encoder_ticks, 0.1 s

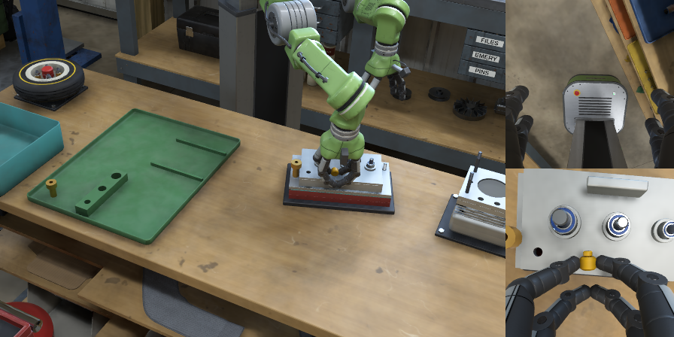R joints 13 58 3 31 136 133 62, 631 -302 86, -20 13 -97, 55 84 0, 14, tips 18 -16 146, 18 14 147, -18 7 146, -18 -6 146. L joints -26 -32 68 74 125 141 -118, 386 46 54, 0 0 -100, 0 -100 0, 126, tips 18 74 147, 18 -74 147, -18 -74 147, -18 74 147. Torso joints 729. Base. Camera 1514 -1118 984, -67 45 -60, 54 84 2
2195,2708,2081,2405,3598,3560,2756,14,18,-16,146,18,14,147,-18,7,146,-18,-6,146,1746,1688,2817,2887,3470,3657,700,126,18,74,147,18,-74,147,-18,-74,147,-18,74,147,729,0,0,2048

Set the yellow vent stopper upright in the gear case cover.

2195,2691,2111,2417,3574,3595,2739,0,18,-13,145,18,9,145,-18,2,144,-18,-2,145,1746,1687,2817,2888,3470,3657,700,126,18,74,147,18,-74,147,-18,-74,147,-18,74,147,729,0,0,2048
